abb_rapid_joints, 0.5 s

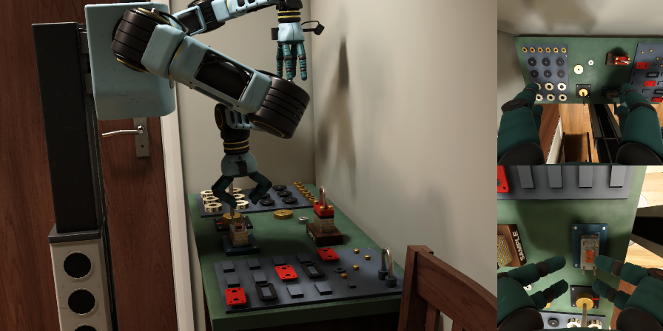R joints 62 18 -103 117 52 -85 -76, 270 8 902, 7 1 -100, -100 -1 -7, 33, tips 19 -24 109, 19 24 110, -19 24 109, -19 -24 109. L joints 110 54 -94 108 -75 98 -36, 441 217 1192, 0 0 -100, 0 -100 0, 112, tips 19 66 131, 19 -66 131, -19 -66 131, -19 66 131. Torso joints 813. Base. Camera 99 -1387 1305, 13 97 -21, 99 -14 -5
T_ROB_R: MoveAbsJ [62.1,17.6,-103.4,117.2,52.1,-84.7,-75.8], vmax, fine, tool0;
T_ROB_R: g_MoveTo 32.6;
T_ROB_R: Set_thumb [18.6,-24.4,109.4];
T_ROB_R: Set_index [18.6,24.4,109.5];
T_ROB_R: Set_middle [-18.6,23.6,109.3];
T_ROB_R: Set_ring [-18.6,-23.5,109.3];
T_ROB_L: MoveAbsJ [110.4,54.5,-94.0,108.1,-74.7,98.3,-35.7], vmax, fine, tool0;
T_ROB_L: g_MoveTo 111.7;
T_ROB_L: Set_thumb [18.6,66.1,131.0];
T_ROB_L: Set_index [18.6,-66.1,131.0];
T_ROB_L: Set_middle [-18.6,-66.1,131.0];
T_ROB_L: Set_ring [-18.6,66.1,131.0];
Set_torso [812.9];
Set_base [0.0,0.0,0.0];

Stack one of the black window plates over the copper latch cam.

T_ROB_R: MoveAbsJ [64.9,42.2,-105.6,118.5,54.5,-71.8,-95.9], vmax, fine, tool0;
T_ROB_R: g_MoveTo 33.1;
T_ROB_R: Set_thumb [18.6,-24.5,109.4];
T_ROB_R: Set_index [18.6,24.5,109.4];
T_ROB_R: Set_middle [-18.6,23.4,109.1];
T_ROB_R: Set_ring [-18.6,-23.3,109.2];
